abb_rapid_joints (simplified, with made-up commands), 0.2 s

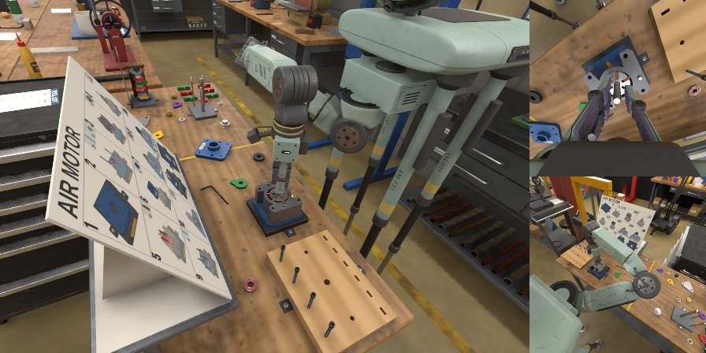R joints 56 111 -62 130 -56 97 112, 522 88 88, 0 0 -100, 52 86 0, 22. Torso joints 612. Base. Camera 812 504 524, -39 -66 -64, -89 46 7
MoveAbsJ [56.4,111.0,-61.6,129.7,-55.9,96.5,111.8], v10, fine, tool0;
g_MoveTo 22.0;
Set_torso [612.4];
Set_base [0.0,0.0,0.0];

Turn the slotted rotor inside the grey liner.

g_MoveTo 0.0;
Set_base [0.0,-0.1,0.0];
